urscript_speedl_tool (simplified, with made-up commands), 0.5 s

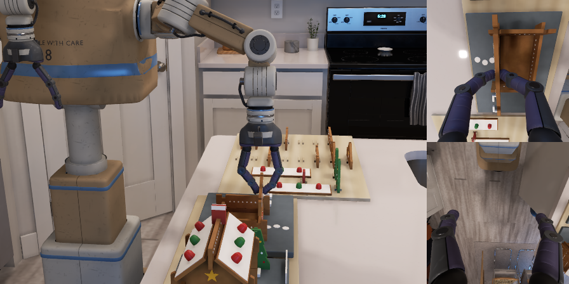R -440 314 1310, 0 100 0, 99 0 -13, 126, tips 0 -74 146, 0 74 147. L 95 484 1177, 0 99 -12, -99 1 10, 2, tips 0 9 146, 0 -10 146. Base. Camera 604, -1 30 95, 100 2 0

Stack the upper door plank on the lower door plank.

right: speedl(in_tool([0.000, 0.000, 0.000, 0.00, 0.00, 0.00]), a=5)
right: rq_move(0)
right: set_thumb([0.000, 0.000, 0.000])
right: set_index([0.000, 0.000, 0.000])
left: speedl(in_tool([0.009, 0.001, 0.001, -0.01, 0.00, 0.05]), a=5)
left: rq_move(255)
left: set_thumb([0.000, 0.000, 0.000])
left: set_index([0.000, 0.000, 0.000])
set_base([0.000, 0.000, 0.000])
